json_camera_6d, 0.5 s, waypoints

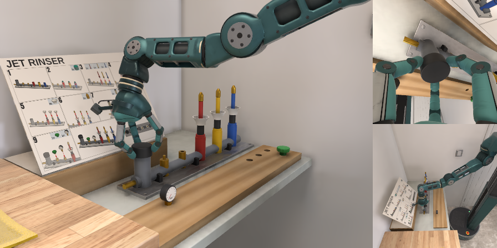R -117 61 918, 16 89 43, 61 -43 66, 48, tips 0 -32 152, 27 16 151, -28 16 152. Base. Camera 382, 0 -97 -25
{"arm": {"position": [-0.117, 0.061, 0.918], "rotation": [-0.773, -0.155, 0.615, 0.613, -0.431, 0.662], "gripper": 0.048, "thumb": [0.000, -0.032, 0.152], "index": [0.027, 0.016, 0.151], "middle": [-0.028, 0.016, 0.152]}, "base": [0.000, 0.000, 0.000]}

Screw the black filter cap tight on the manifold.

{"arm": {"position": [-0.116, 0.060, 0.917], "rotation": [-0.852, -0.128, 0.507, 0.506, -0.451, 0.736], "gripper": 0.050, "thumb": [0.000, -0.034, 0.152], "index": [0.028, 0.016, 0.152], "middle": [-0.029, 0.016, 0.152]}, "base": [0.000, 0.000, 0.000]}
